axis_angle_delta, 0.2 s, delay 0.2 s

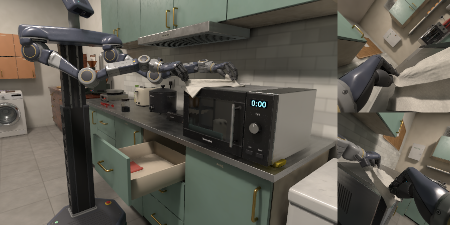R 555 410 1232, 42 54 -73, 76 23 61, 0, tips 13 43 125, 22 50 126, 4 51 127, -13 47 121, -27 49 109. L 704 604 1230, 71 7 -70, -71 11 -70, 0, tips 12 -44 124, 21 -49 125, 3 -52 127, -13 -47 122, -28 -49 109. Camera 1411 -346 1271, -78 59 -19, 60 80 0

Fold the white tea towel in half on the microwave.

right position: 0.0 -0.5 -1.3; rotation: -0.42 -0.77 0.49 14.1; thumb: 0.5 2.2 -0.9; index: -0.2 -1.2 -0.5; middle: 0.1 -0.8 -0.4; ring: 0.0 0.1 0.1; little: 0.0 0.0 0.0
left position: -2.2 1.1 -1.3; rotation: -0.91 -0.17 -0.38 6.2; thumb: 0.6 -1.9 -0.8; index: -0.2 1.3 -0.5; middle: 0.1 0.9 -0.5; ring: 0.0 0.0 0.0; little: 0.0 -0.1 0.0
